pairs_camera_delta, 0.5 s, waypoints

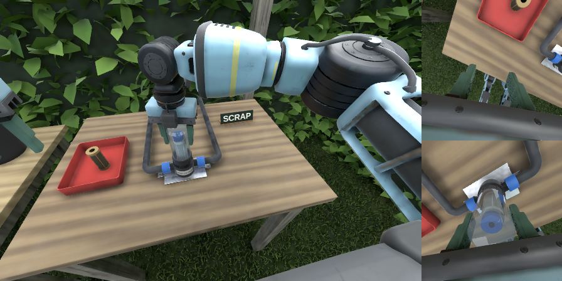R -90 -2 438, 0 72 69, 100 4 -5, 58. L -356 18 277, 0 72 69, 89 -32 33, 52. Base. Camera 452, 0 -72 -69

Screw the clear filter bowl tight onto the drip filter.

R: position x=+1 y=+3 z=+3 rotation rx=+0.7 ry=+46.3 rz=+44.2 grip=-10 | L: position x=+0 y=+0 z=+0 | base forward=+0 left=+0 turn_left=+0.0
